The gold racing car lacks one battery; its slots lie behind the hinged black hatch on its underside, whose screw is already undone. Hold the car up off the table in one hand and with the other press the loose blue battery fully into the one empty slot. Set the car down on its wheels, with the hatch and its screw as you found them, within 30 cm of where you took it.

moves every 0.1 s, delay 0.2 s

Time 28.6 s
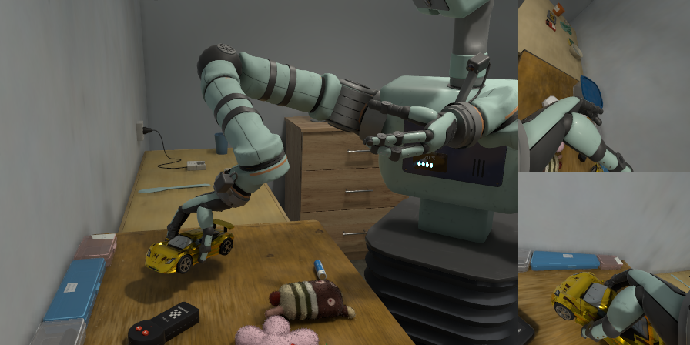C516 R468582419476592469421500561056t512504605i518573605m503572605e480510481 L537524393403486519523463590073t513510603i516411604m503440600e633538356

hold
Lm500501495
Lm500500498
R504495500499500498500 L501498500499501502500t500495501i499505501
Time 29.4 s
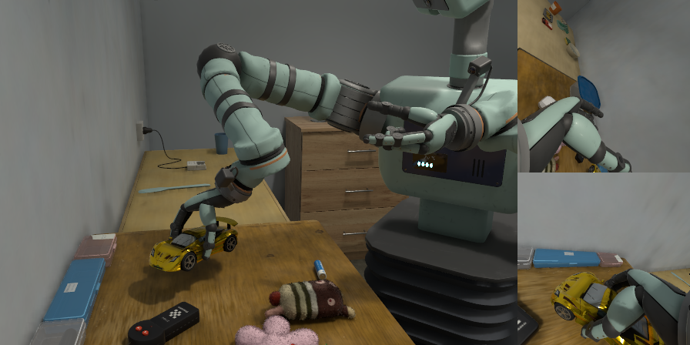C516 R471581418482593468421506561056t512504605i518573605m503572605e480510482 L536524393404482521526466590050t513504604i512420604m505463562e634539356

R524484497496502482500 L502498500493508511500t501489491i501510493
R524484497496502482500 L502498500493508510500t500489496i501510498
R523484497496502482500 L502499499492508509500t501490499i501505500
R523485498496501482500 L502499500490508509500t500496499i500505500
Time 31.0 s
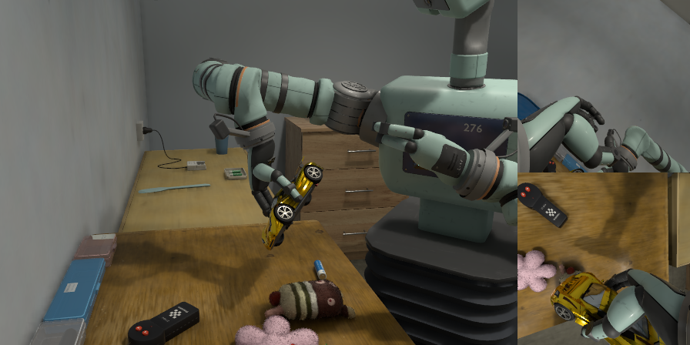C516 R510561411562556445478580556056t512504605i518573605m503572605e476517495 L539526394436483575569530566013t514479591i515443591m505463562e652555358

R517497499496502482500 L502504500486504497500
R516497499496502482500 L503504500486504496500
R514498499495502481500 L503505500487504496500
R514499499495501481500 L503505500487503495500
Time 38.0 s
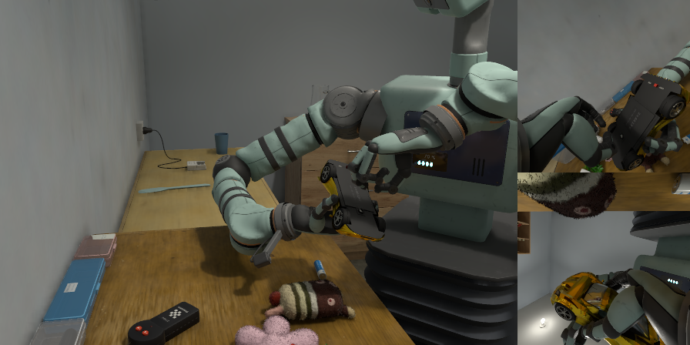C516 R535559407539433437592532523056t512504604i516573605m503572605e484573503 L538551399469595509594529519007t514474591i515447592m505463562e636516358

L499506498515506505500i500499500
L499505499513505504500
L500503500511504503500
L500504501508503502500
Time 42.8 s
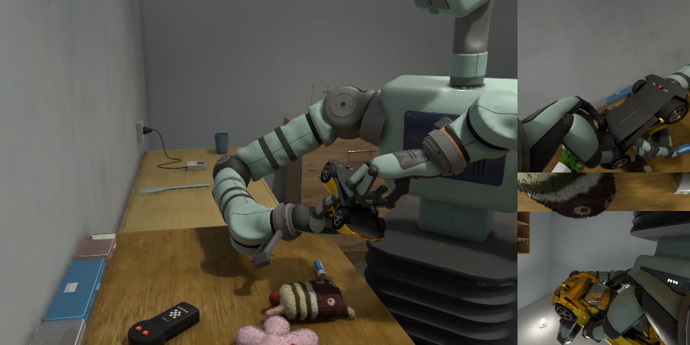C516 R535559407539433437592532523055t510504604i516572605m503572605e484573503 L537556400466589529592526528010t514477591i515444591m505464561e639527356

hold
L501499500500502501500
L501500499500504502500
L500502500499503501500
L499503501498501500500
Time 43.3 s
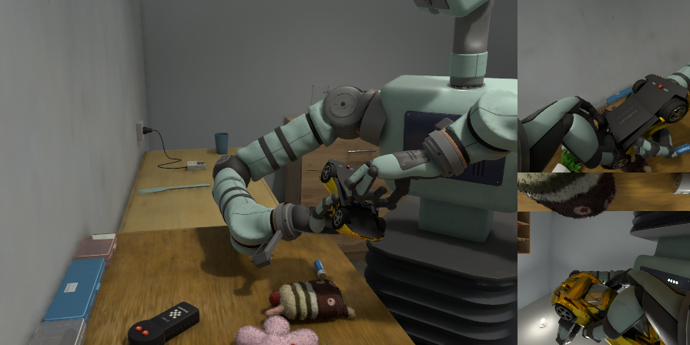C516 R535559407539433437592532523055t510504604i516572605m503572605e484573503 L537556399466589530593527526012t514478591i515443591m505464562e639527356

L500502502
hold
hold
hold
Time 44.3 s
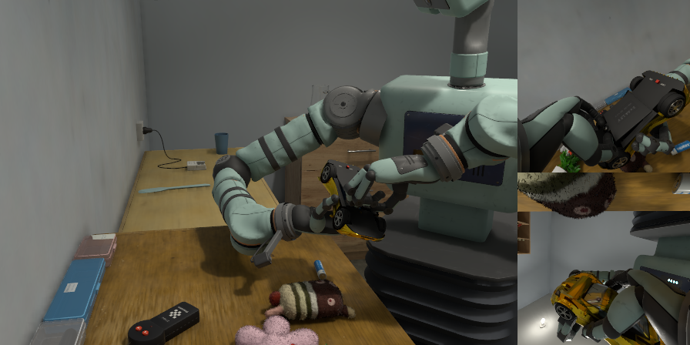C516 R535559407539433437592532523056t511504604i516572605m503572605e484573503 L537557399466589529593528524006t514474591i515447592m505464562e639528356

Lt501498500i500499500
Lt501497500
Lt500500499i500502499
Lt500498498i500505498m500500499
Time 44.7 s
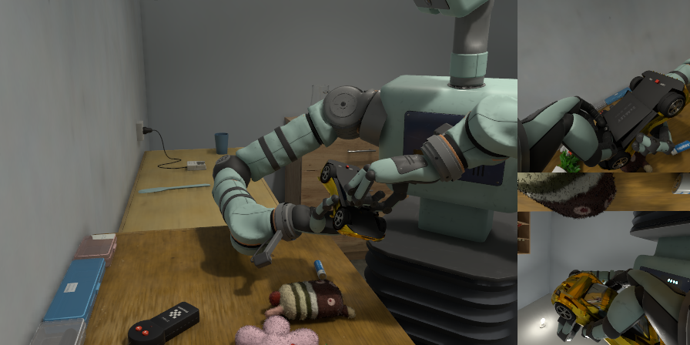C516 R535559407539433437592532523056t512504604i516572605m503572605e484573503 L537557400466589529593528524004t515472591i515448592m505464562e639528356

Lt501496497i501507497m500500497
hold
Lm500500497
Lm500500497
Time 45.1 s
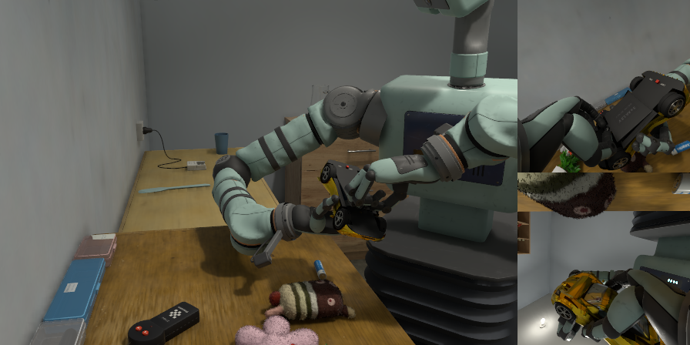C516 R535559407539433437592532523056t512504604i516573605m503572605e484573503 L537557399466589529593528524002t515471590i515450591m505464561e639528356

L501498501499500500500
L502496501496499500500m500500497
L503493501493498499500
L504490501490497498500
L504488501489497498500m500499499
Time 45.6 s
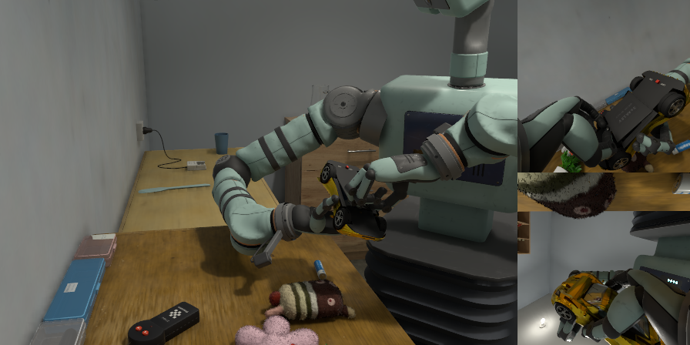C516 R535559407539433437592532523056t512504604i516573605m502572605e484573503 L537557399466590526593529523002t515472590i515450591m505464556e638527356

L504488502488497497500
L504489503489496497500
L503491503492497498500
L503494502494499499500t500495498i501506497m500500499
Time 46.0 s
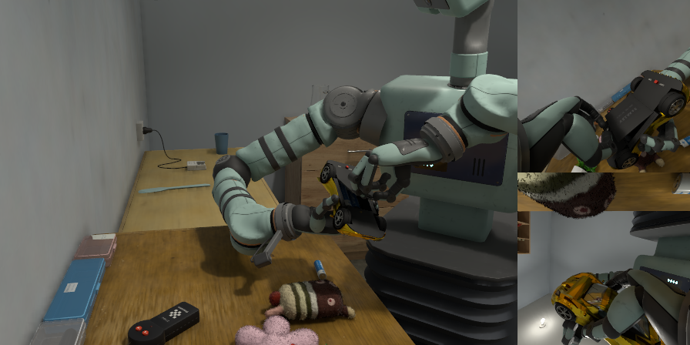C516 R535559407539433437592532523056t512504604i516573605m502572605e484573503 L538554399468594513593529523002t515472590i515450591m505463555e635519357

hold
hold
hold
Lt500497499i500504499
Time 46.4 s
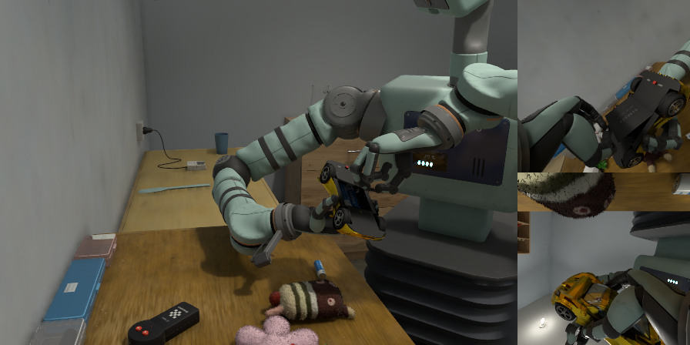C516 R535559407539433437592532523056t511504604i516573605m502572605e484573503 L539551399470595500593530523002t515471590i515450591m505463554e633514359

Lt500499500i500501500
Lt500501500i500499500
Lt500502500i500498500
Lt500503500i500497500
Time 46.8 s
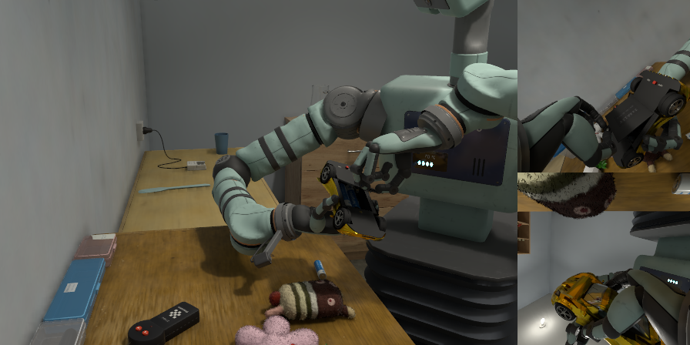C516 R535559407539433437592532523056t512504604i516573605m502572605e484573503 L539551399470595500593529523002t515471590i515450592m506463553e633514359

Lt500504500i500497500
Lt499506500i499494499m500500503
Lt500505500m500500505
Lm500500505
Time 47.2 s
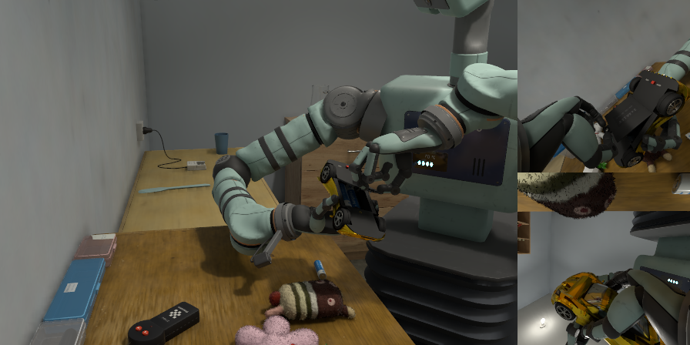C516 R535559407539433437592532523055t512504604i516572605m502572605e484573503 L539551399470595500593529523008t515475590i515447592m506463553e634514359

Lt500501501m500500505
L501498500501500500500m500500504
L501498498505502501500
L501499496509504502500
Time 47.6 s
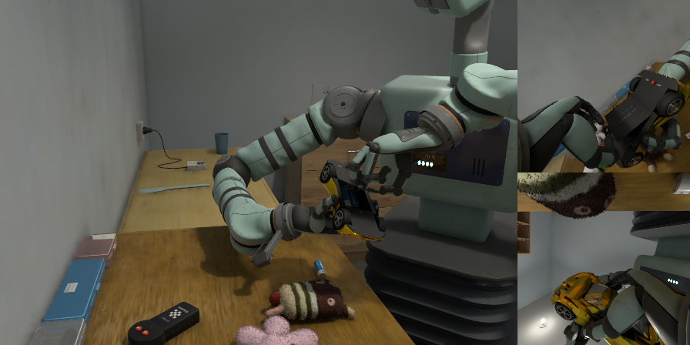C516 R535559407539433437592532523055t512504604i516572605m502572605e484573503 L539551399470595501593529523014t514479590i514443591m506463560e634514359

L500503495513506503500m500500501
L499507496515507504500
L499509498516506504500
L498508500517505504500
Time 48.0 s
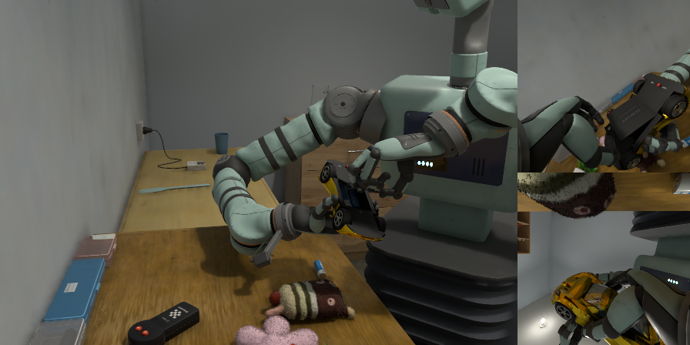C516 R535559407539433437592532523055t512504604i516572605m502572605e484573503 L538552398468593518594529521014t514479591i514442591m505463562e638519357

L498504503517505504500
L499500507517505505500
L500497509517505505500
L502493509516505504500
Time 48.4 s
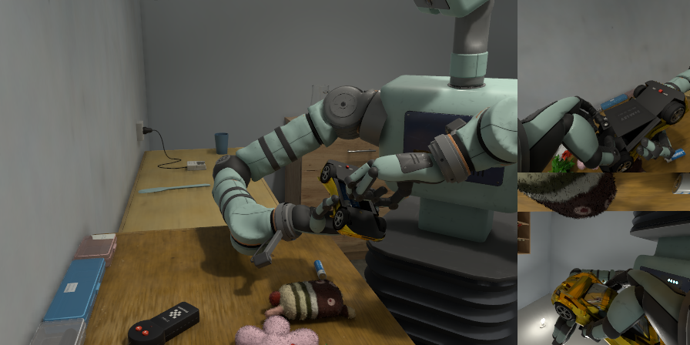C516 R535559407539433437592532523055t512504604i516572605m502572605e484573503 L537555399465583543594529520014t514479591i514442591m505463562e642530356

L503487508514504503500
L504483509511504503500
L504482512510503503500
L503483514509503502500
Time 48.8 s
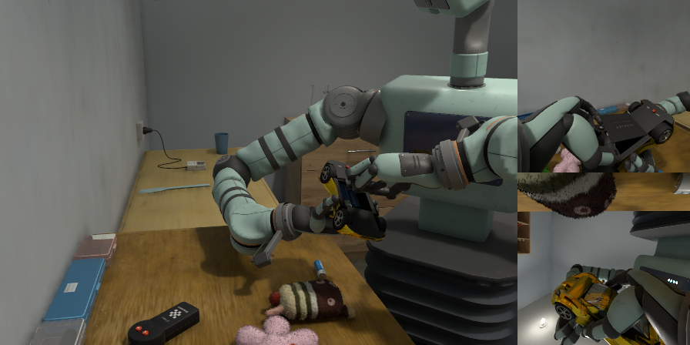C516 R535559407539433437592532523055t512504604i516572605m502572605e484573503 L538550403465569563593529521014t514479591i514442591m505463562e644537355

L502485515506502501500
L501487516504501501500
L501490514503501501500
L501493512
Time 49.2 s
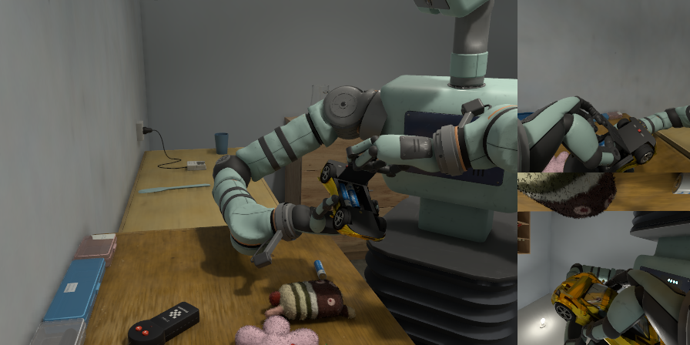C516 R535559407539433437592532523055t512504604i516572605m502572605e484573503 L538544408465561571593529521014t514479591i514442591m505463562e643538356

L501495510
L501498504499500500500
L502503492
L503508481498499500500
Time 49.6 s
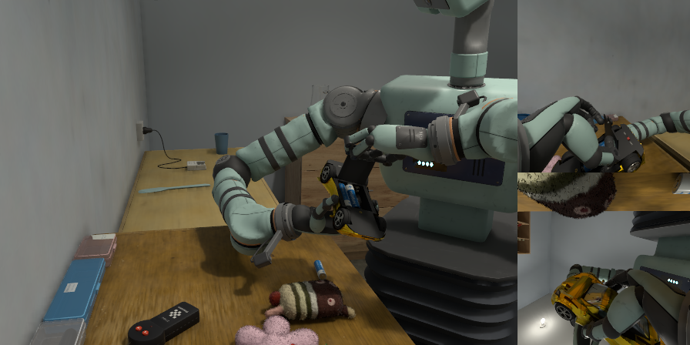C516 R535559407539433437592532523055t512504604i516572605m502572605e484573503 L538541413466559573593529520014t514479591i514442591m505463562e641537356

L503512473496499499500
L504513470496499499500
L504510474497499499500
L503508480497499499500
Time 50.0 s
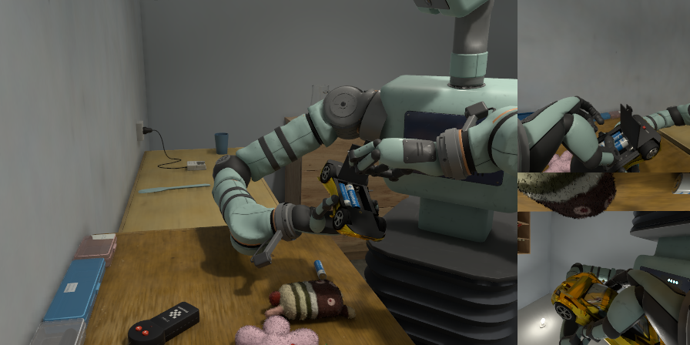C516 R535559407539433437592532523055t512504604i516572605m502572605e484573503 L539546404465562570594529520014t514479591i514442591m505463562e644539356

L502506486
L502503491498499500500
Rt504552484 L501501496
hold
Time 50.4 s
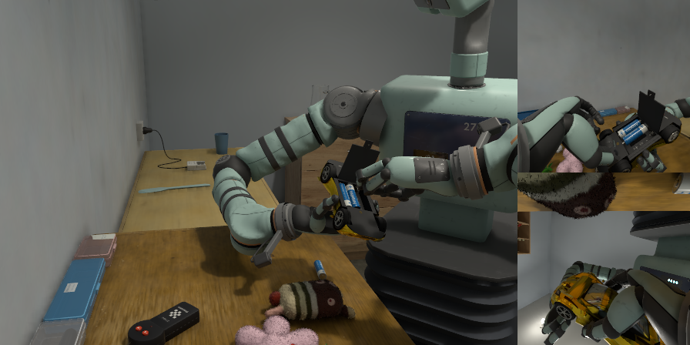C516 R535559407539433437592532523055t512504604i516572605m502572605e484573503 L540550395465565568594529520014t514479591i514442591m505463562e647542356

hold
R492495508 L508495509499501498500t500502500i500498501
R482491517 L515491517497501496500t500503500i500497501
R473488525 L521487525495501494500
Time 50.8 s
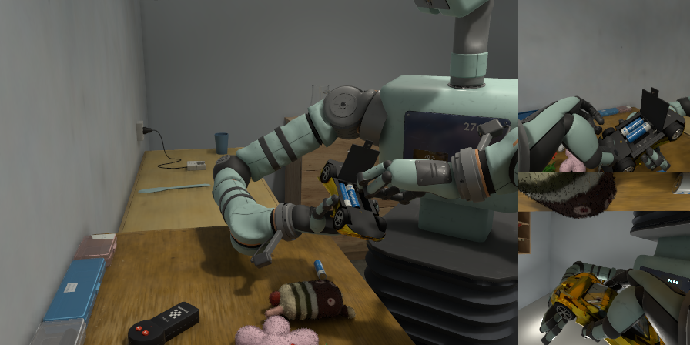C516 R534559408539433437592532523055t511504604i516572605m502572605e484573503 L540550395465566567594529520014t514479591i514442591m505463562e648542356

R467486531 L525486531494502492500
R464485533 L519492533492503491500
R463485532e496475527 L509503531492504490500
R462485531 L493516523493503490500
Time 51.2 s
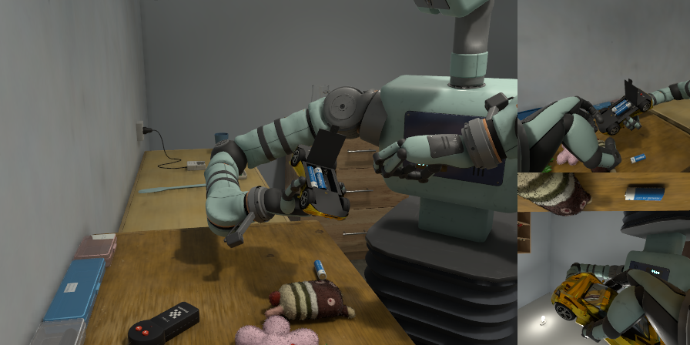C516 R522554419539433437592532523055t511504604i516572605m502572605e482566514 L549546406473574562596521516018t514481591i514440592m505463562e652532356

R462485531 L478525514494502492500
R463485532 L471529508495502494500
R465485531 L471530506495502495500
R472487526 L472530505495501495500
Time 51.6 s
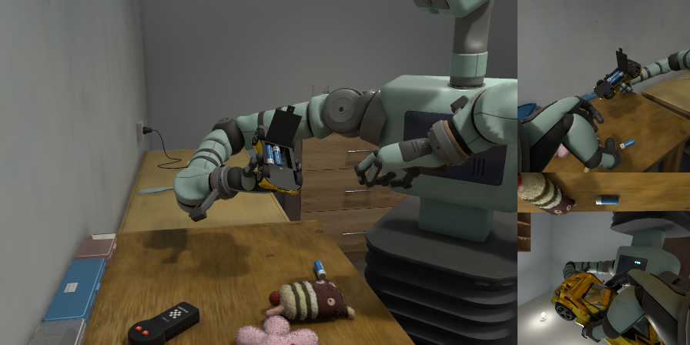C516 R505548433539433437592532523055t511504604i516572605m502572605e481555526 L544555414487583555599509511018t514482591i514440592m505463562e640527356

R481489519e501489507 L473530505496501496500
R491493510e500493502 L475532506497501497500
L479534507497501497500
L488533508
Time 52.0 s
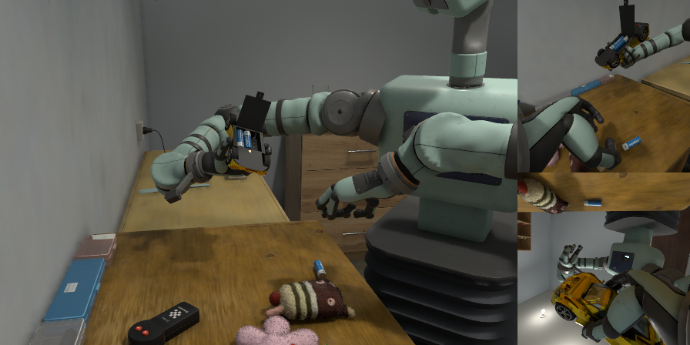C516 R493544443539433437592532523055t511504604i516572605m502572605e482547533 L532569417495587550600502508018t514482591i514440592m505463562e624530359

L495529509
L499523509
L501517507
L502513506
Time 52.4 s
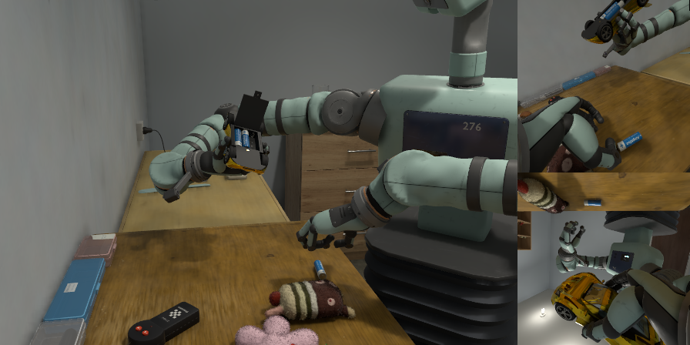C516 R493544443539433437592532523055t511504604i516572605m502572605e482547533 L526583421497588548600500507018t514482591i514440592m505463562e615538362

L501509505499500500500
L501505502
hold
hold
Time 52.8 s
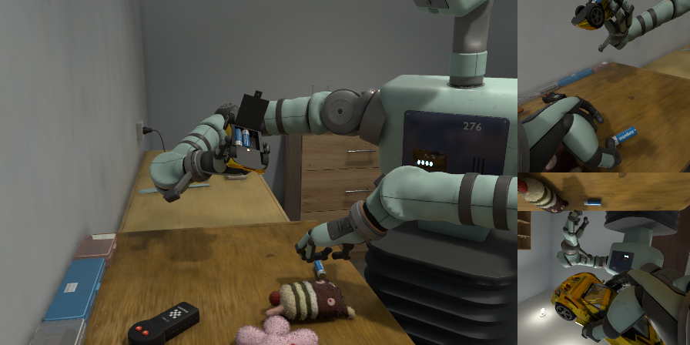C516 R493544443539433437592532523055t511504604i516572605m502572605e482547533 L526589423497588547600500507018t514482591i514440592m505463562e613542363

L502498501
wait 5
L501507503
L501516505500502500500
L501516505
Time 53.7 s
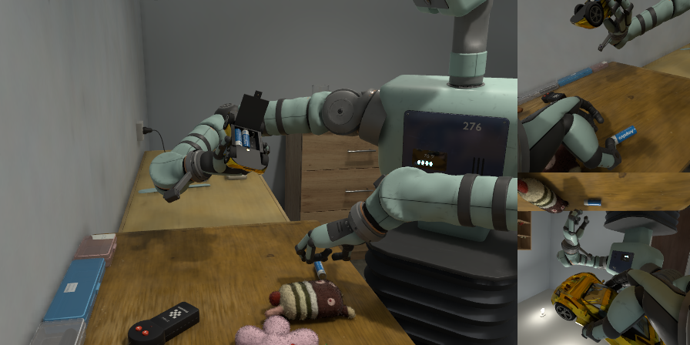C516 R493544443539433437592532523055t511504604i516572605m502572605e482547533 L526589423497588547600500507018t514482591i514440592m505463562e613542363

L501512504500502501500
L502510504
L502507503
hold
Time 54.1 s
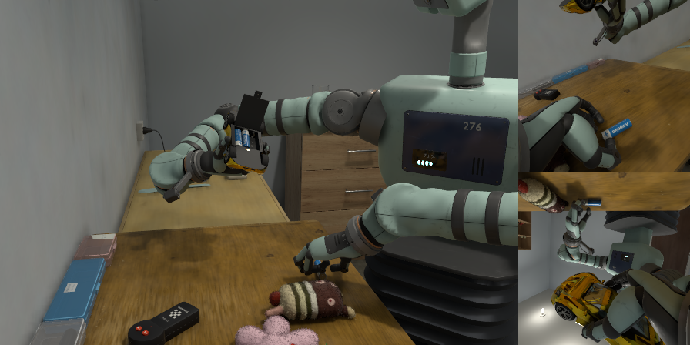C516 R493544443539433437592532523055t511504604i516572605m502572605e482547533 L526596425498588547600500504018t514482591i514440592m505463562e612547365

hold
L502499500
hold
hold
